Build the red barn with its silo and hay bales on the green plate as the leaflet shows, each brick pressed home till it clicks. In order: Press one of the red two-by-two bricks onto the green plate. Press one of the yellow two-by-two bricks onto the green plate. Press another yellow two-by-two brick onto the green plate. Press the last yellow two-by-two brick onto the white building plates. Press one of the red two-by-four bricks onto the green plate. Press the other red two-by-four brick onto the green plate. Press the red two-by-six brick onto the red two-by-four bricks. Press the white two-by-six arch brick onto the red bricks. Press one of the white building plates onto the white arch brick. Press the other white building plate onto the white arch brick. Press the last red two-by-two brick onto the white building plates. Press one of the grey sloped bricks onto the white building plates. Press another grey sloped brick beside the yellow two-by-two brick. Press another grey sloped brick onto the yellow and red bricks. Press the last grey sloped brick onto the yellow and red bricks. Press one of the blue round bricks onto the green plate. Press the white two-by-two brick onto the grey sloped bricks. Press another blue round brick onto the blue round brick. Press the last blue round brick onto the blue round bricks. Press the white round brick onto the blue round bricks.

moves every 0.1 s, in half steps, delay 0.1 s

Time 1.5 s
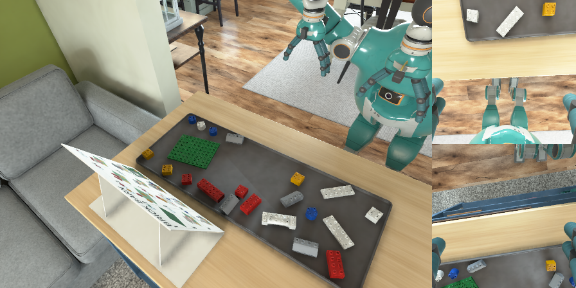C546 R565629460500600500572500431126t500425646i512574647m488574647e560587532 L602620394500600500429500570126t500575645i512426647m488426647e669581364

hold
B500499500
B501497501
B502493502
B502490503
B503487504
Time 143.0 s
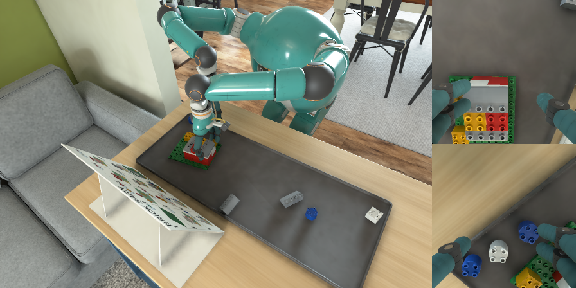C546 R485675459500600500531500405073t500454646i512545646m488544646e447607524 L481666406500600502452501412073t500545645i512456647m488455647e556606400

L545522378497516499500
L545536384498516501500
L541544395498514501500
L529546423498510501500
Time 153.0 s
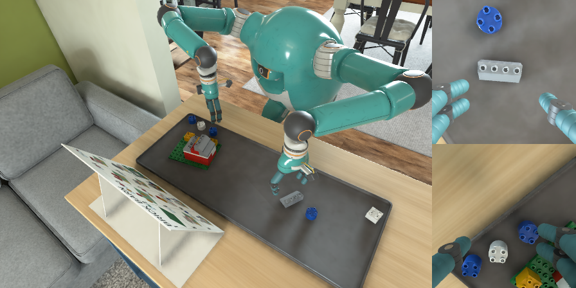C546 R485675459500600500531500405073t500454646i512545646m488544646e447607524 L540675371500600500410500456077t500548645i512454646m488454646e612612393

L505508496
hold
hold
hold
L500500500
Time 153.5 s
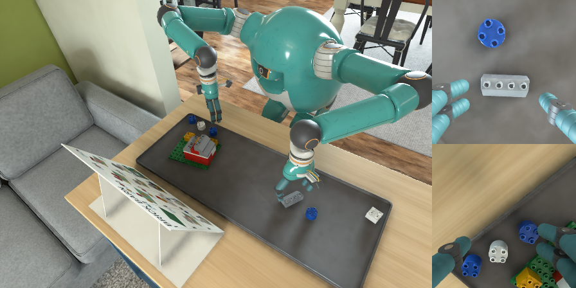C546 R485675459500600500531500405073t500454646i512545646m488544646e447607524 L543679370500600500409500458077t500548645i512454646m488454646e614613394

L499512503t500499500m500501500
L497532503
L496540502499500498500
L498534501
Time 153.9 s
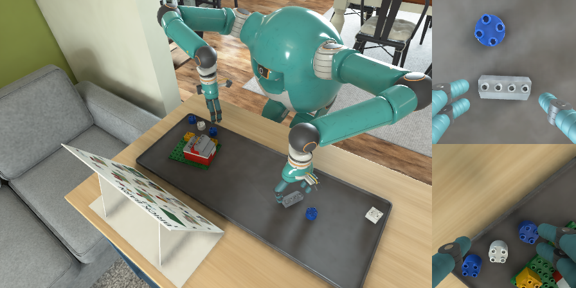C546 R485675459500600500531500405073t500454646i512545646m488544646e447607524 L542683370500600500409500458077t500547645i512454646m488454646e613613393

L500520500
hold
L500502500
hold
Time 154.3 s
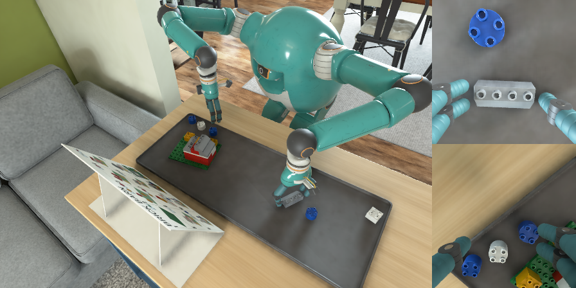C546 R485675459500600500531500405073t500454646i512545646m488544646e447607524 L542687370501600500409500458076t500547645i512454646m488454646e612614393

hold
L500502500t500495500i500505500m500505500
L499504498501498502500
Lt500495500i500505500m500505500
L500502500t500495500i500505500m500505500
Lt500495500i500505500m500505500
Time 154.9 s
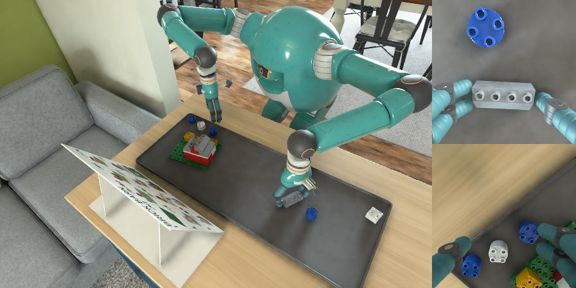C546 R485675459500600500531500405073t500454646i512545646m488544646e447607524 L542687370500600500410500457068t500543645i512458646m488458646e613615393

Lt500495500i500505500m500505500
Lt500500501i500505500m500501500
Lt500494500m500505500
Lt500480496i500514498m500515498
Lt500467490i500523495m500524495
Lt500464488i500527493m500527493
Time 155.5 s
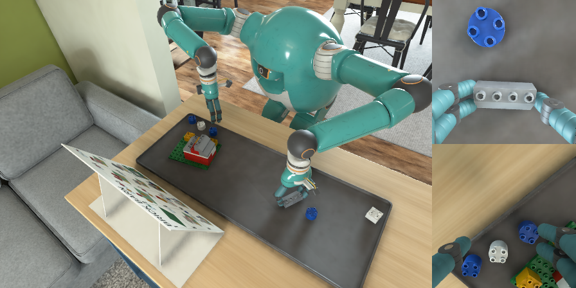C546 R485675459500600500531500405073t500454646i512545646m488544646e447607524 L542687370500600500410500457059t500539646i512462647m488463646e613615393

L500492500t500464488i500529493m500529493
L500480500
L496464502
L490452506502498499500
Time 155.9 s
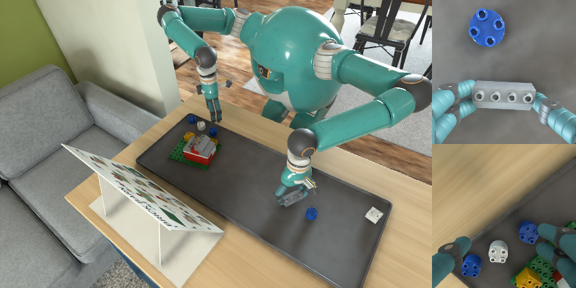C546 R485675459500600500531500405073t500454646i512545646m488544646e447607524 L542685370500600500409500457057t500537645i512463646m488463646e613614393

L471454518500492500500
L449462534499486498500e464480495
L424466551499482498500e440482490
L407464562500476500500e423480491
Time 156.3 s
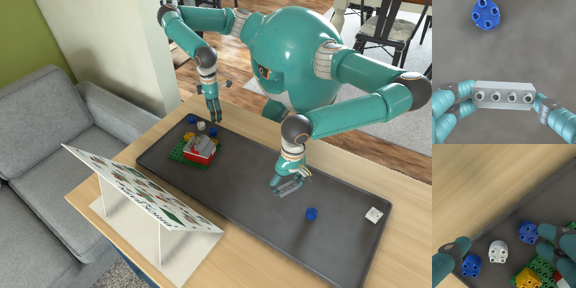C546 R485675459500600500531500405073t500454646i512545646m488544646e447607524 L534675375500600500413500451057t500537645i512463646m488463646e605611392

L399468570500474500500
L395466571498472501500
L395470571498472501500
L394472569500472500500e396478515
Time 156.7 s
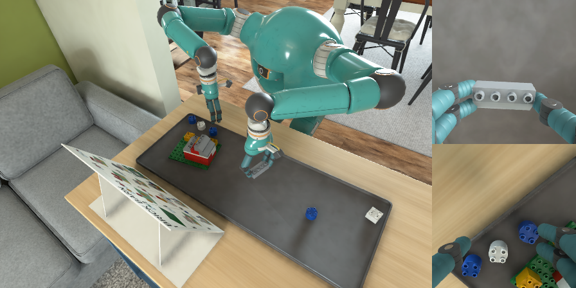C546 R485675459500600500531500405073t500454646i512545646m488544646e447607524 L515669389501600499422500437057t500537645i512463646m488463646e590607391

L394474569501472502500e395476524
L395476571499472503500
L395480571498472501500
L397482570498474501500
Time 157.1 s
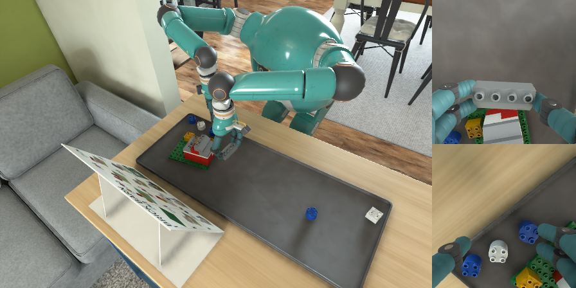C546 R485675459500600500531500405073t500454646i512545646m488544646e447607524 L493663404501600499437500422057t500537645i512463646m488463646e567603396

L405488565500476500500
L417496556500478500500
L439506540499484503500
L463512526499490503500
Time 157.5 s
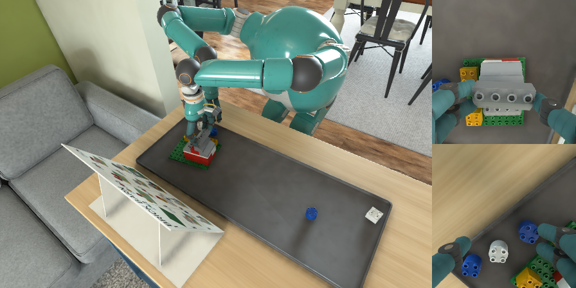C546 R485675459500600500531500405073t500454646i512545646m488544646e447607524 L472660419502600499453500412057t500537645i512463646m488463646e546603407

L485510511
hold
hold
hold
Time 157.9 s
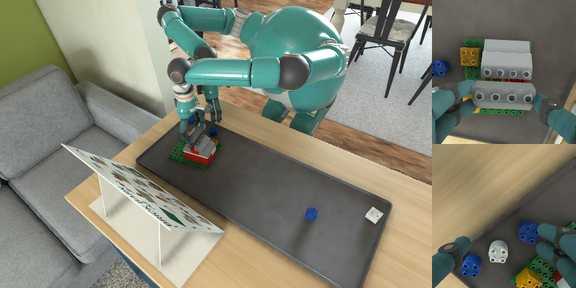C546 R485675459500600500531500405073t500454646i512545646m488544646e447607524 L467662422501600499457499410057t500537645i512463646m488463646e541604410

L495508498504500500500
L492516497506500500500
L495522498e493504503
L497522499e496502502
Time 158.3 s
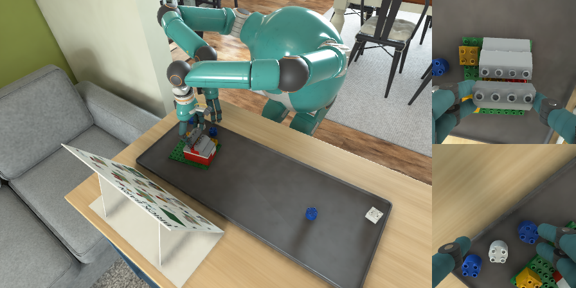C546 R485675459500600500531500405073t500454646i512545646m488544646e447607524 L467664422501600501457501410057t500537645i512463646m488463646e540605410

L502520499
L504516498
L504512498
L504510498
